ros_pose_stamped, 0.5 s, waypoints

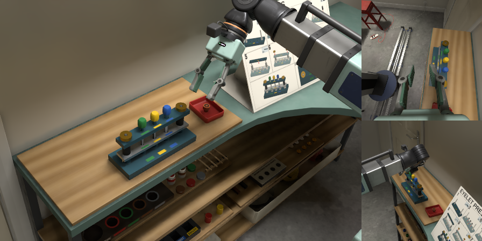R 589 188 237, -13 67 -73, 98 19 1, 36. Camera 59 795 842, 53 -54 -66, -67 -74 7
pose: {position: {x: 0.5889, y: 0.1879, z: 0.2371}, orientation: {x: -0.589, y: -0.719, z: -0.235, w: 0.282}}
gripper: {position: 0.0358}

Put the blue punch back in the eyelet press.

finished: true
